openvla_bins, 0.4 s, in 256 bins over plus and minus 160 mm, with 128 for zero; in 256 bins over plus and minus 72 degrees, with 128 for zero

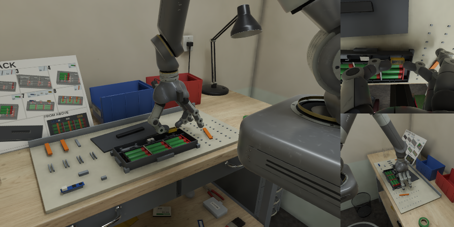R 6 52 859, 5 90 42, 84 -27 47, 26, tips 0 -25 158, 30 100 174, 0 24 160, -30 100 174. Base. Camera 436, 1 -92 -39

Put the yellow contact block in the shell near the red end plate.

126 139 129 128 128 128 19 128 128 128 128 128 128 128 128 128 128 128 128 128 128 128
